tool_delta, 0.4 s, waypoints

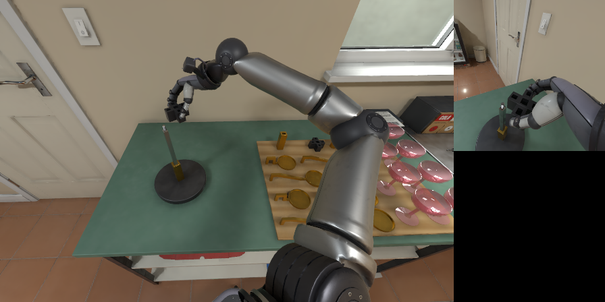R -136 272 422, -47 82 -33, -57 0 82, 54, tips 13 4 105, 20 71 105, 5 71 105, -8 36 47. Base. Head -37 46. Camera 575, 0 72 69, 100 0 0

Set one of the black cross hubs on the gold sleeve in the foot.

R535497529501502500485t502530496i499484498m500485497r500500500 B500500500
